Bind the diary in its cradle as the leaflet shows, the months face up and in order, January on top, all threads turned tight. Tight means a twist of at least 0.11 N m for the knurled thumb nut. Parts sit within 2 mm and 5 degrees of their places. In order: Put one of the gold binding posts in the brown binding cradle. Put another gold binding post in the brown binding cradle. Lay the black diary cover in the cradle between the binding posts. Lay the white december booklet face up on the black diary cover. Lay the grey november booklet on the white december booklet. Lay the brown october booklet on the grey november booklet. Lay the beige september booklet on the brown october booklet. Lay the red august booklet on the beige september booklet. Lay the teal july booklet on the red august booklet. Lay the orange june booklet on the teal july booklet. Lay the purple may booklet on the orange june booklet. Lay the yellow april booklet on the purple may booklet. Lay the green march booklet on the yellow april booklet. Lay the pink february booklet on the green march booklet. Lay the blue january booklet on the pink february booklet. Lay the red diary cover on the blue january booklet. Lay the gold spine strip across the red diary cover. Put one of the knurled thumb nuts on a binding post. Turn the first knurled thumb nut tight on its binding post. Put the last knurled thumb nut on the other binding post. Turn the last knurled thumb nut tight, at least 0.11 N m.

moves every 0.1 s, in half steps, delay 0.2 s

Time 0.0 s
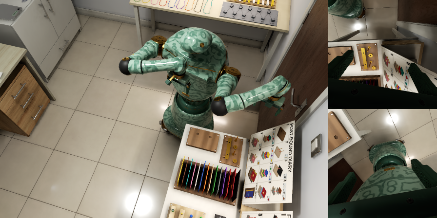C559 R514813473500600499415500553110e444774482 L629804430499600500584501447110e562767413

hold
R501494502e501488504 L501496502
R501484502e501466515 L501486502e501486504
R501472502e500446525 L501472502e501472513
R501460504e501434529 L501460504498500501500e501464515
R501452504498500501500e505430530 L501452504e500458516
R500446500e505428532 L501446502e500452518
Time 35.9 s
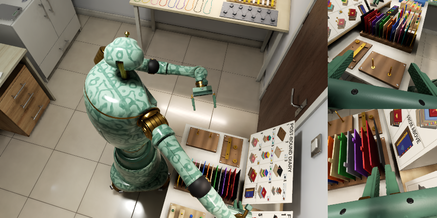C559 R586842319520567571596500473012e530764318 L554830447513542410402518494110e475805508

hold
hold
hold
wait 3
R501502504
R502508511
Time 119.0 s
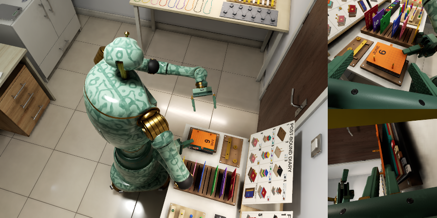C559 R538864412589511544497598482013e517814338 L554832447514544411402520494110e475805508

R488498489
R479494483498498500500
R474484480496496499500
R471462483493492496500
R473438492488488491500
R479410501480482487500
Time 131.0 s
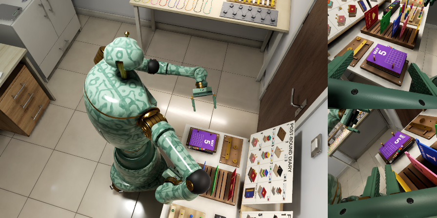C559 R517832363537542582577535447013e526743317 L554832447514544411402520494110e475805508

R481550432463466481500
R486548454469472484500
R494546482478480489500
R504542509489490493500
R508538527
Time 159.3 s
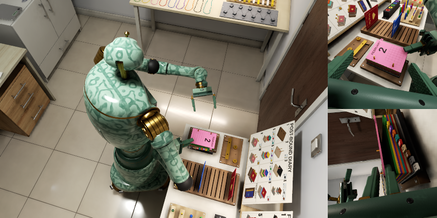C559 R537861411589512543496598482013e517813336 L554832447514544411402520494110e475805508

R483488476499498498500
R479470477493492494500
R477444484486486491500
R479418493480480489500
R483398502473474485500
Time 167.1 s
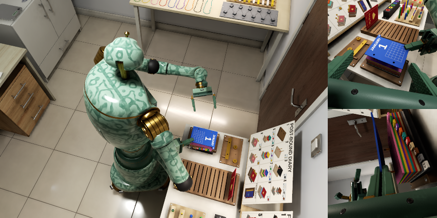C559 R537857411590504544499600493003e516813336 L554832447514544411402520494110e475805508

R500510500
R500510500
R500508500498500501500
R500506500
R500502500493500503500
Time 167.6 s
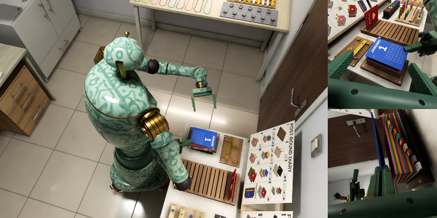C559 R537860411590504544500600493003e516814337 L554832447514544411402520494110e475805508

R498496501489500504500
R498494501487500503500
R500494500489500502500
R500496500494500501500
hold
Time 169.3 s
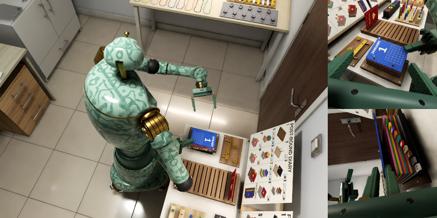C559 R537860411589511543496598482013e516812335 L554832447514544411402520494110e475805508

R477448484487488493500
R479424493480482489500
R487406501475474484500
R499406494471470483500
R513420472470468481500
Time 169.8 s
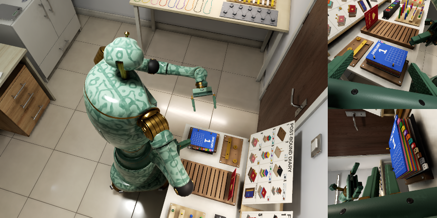C559 R531847406585512552504595470013e519799325 L554832447514544411402520494110e475805508

R531442448470468481500
R547464423468468480500
R557478405468466480500
R559486399468466480500
R559488397468468480500
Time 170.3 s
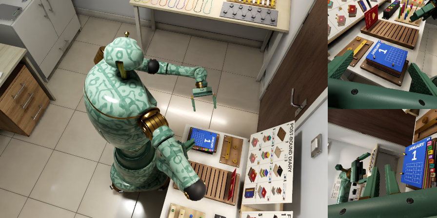C559 R537831395571517569529582450013e527769317 L554832447514544411402520494110e475805508

R559488397468470480500
R559490397466468480500
R559496399465468482500e494454509
R559506399465468482500
R554514400464466479500
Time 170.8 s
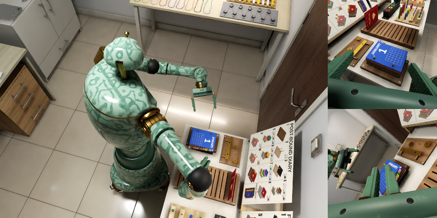C559 R553828367551529581559556442013e528739319 L554832447514544411402520494110e475805508

R552520399462464479500
R554524400462464479500
R553528404464464479500
R551530407464466479500
R544530424467470482500
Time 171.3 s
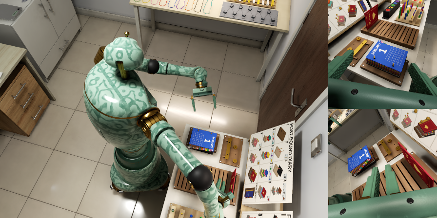C559 R568831339531550581585524453013e528740319 L554832447514544411402520494110e475805508

R538532453475478486500
R528536486484486490500
R519538515493492494500
R514536530
R509532533
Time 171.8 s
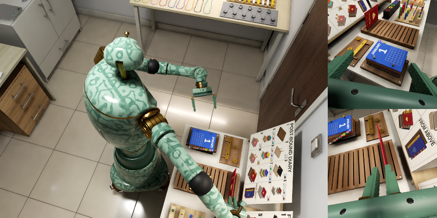C559 R580840323520566572596501472013e530753318 L554832447514544411402520494110e475805508

R505526530
R503518521
R502510511
hold
R500500502
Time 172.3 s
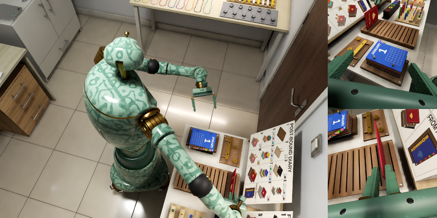C559 R583848330520567572596500473013e530759318 L554832447514544411402520494110e475805508

hold
hold
R500498500498500500487
hold
hold
hold
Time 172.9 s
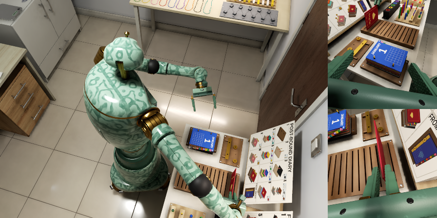C559 R583848330520567571596500473002e530759318 L554832447514544411402520494110e475805508

R498490500
R498476500
R498450500
R500422502
R500400502
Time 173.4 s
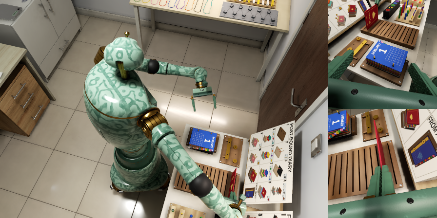C559 R583846330520567571596499473002e530756318 L554832447514544411402520494110e475805508

R500386502
R495386505506502501500
R489400512511506505500
R482428525519514508500
R472460539527522515500
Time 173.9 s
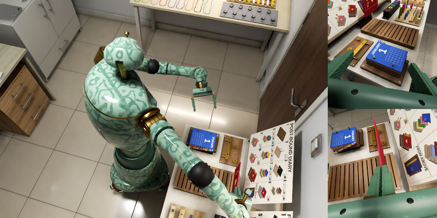C559 R582820331521567571596500472002e528733321 L554832447514544411402520495110e475805508

R464484549535528518500
R456500555538532521500
R455508561540534522500
R454512565542534522500
R453514571542534522500
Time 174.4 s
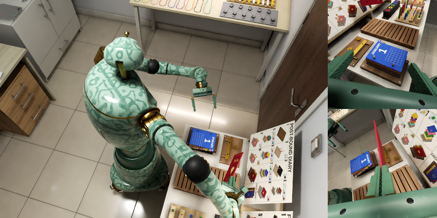C559 R574810341530551581586522454002e523724322 L554832447514544411402520495110e475805508

R453518577540534522500
R454522584540534522500
R452524589540534522500
R452526591540534522500
R452528591542534522500
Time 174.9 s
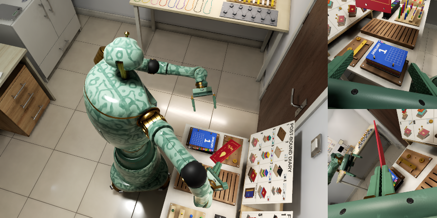C559 R562815362550526583560558445002e522730319 L554832447514544411402520495110e475805508

R452532591542534522500
R452536589540532522500
R451542587540532524500
R450548581538532521500
R451558569534530520500
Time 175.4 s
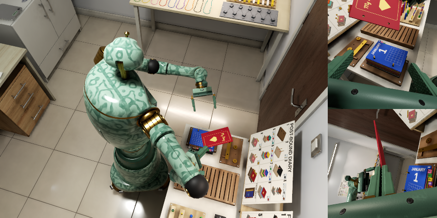C559 R549824387572508569529587460002e526757316 L554832447514544411402520494110e475805508

R455570553531526517500
R461578536527522515500
R467578519520518511500
R475570509514512509500
R483556504509508506500
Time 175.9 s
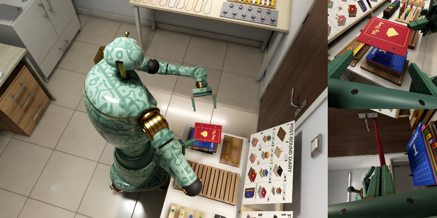C559 R538841403587503550505599485002e524798327 L554832447514544411402520494110e475805508

R491540502
R498524501
R500510500500500502500
hold
hold
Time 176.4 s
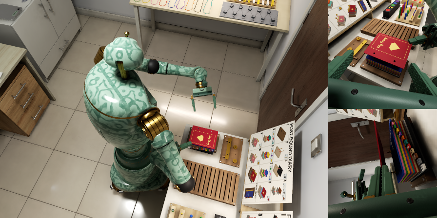C559 R534855405590504544500600492002e519809334 L554832447514544411402520494110e475805508

R500500500
R500502500
R500506500502500499500
R502508500
R500508500502500500500
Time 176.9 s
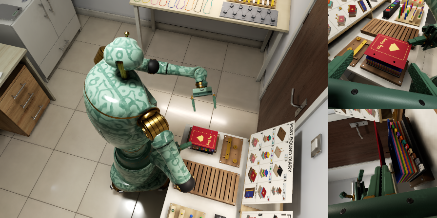C559 R534856405590504544499600493002e519810334 L554832447514544411402520494110e475805508

R500510500502500500500
R500510500502500499500
R498510500502500499500
R498510500502500499500
R498510500
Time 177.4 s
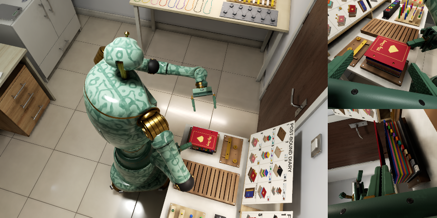C559 R534858405590503544500600495002e518811335 L554832447514544411402520494110e475805508

R500510500502500500500
R500510500504500501500
R500508500504500499500
R498510500
R498508500502500499500
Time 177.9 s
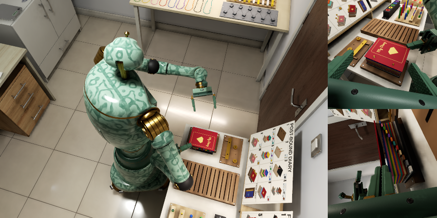C559 R534861405590501544500600498002e517813337 L554832447514544411402520494110e475805508

R500506500504500499500
R500504500
hold
hold
hold
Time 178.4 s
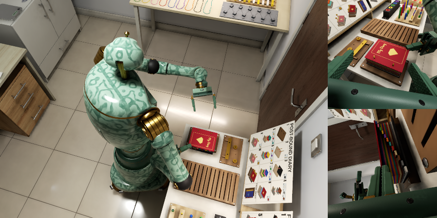C559 R534863405590499544501600500002e516814338 L554832447514544411402520494110e475805508

R500500500500500500510
hold
hold
hold
R497498497
R492498492
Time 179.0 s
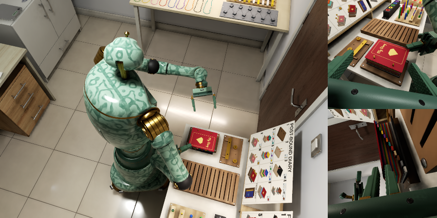C559 R534863405590500544501600500012e516814338 L554832447514544411402520494110e475805508

R485498486
R478498480
R476496480497496497500
R479490485493488496500
R485486492489482495500
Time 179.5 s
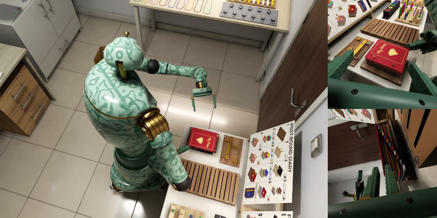C559 R530863401589500545501600500012e514814336 L554832447514544411402520494110e475805508

R495480505485476494500
R501476515483472494500
R504474517481470492500e544456488
R508472518482468490500
R510472517480470489500
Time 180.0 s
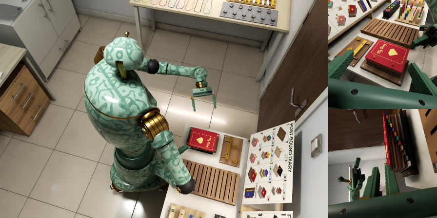C559 R528858402579503562507599487012e519807331 L554832447514544411402520494110e475805508

R510472517480472489500
R513472515478470487500
R515474514479472485500
R518474512479474485500
R520476511477474484500
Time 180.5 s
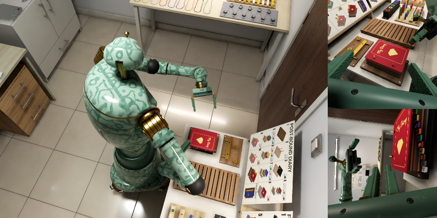C559 R532850407558510581526592470012e529790326 L554832447514544411402520494110e475805508

R523478507477476484500
R526480504475478482500
R531484501475480482500
R533486500475480482500
R535488498474480481500
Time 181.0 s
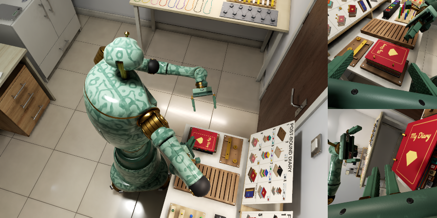C559 R538845408544520588545580459012e531777322 L554832447514544411402520494110e475805508

R538492497474482481500
R540496497474482481500
R542498495471482483500
R545500494471484483500
R547504493471484485500
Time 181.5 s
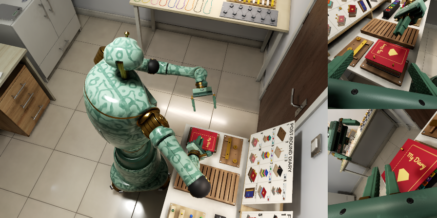C559 R548843408533536587565559452012e530765318 L554832447514544411402520494110e475805508

R549508493469484484500
R549512493468486486500
R549516491468486488500
R549518493467486492500
R551520491464486494500
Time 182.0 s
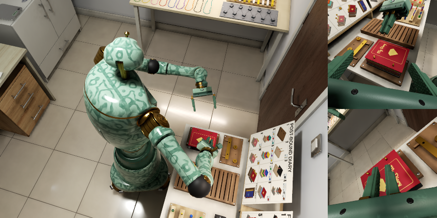C559 R561845406527555579579534449012e529761317 L554832447514544411402520494110e475805508

R549524491464486494500
R550524489466486496500
R545524490465488500500
R542524489465488502500
R540522489465488502500
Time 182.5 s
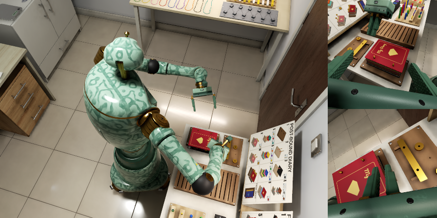C559 R575852404521577561587514452012e533765321 L554832447514544411402520494110e475805508

R533520489464486504500
R529520488464486506500
R527518490464488506500
R525516489466488506500
R521514489465486508500
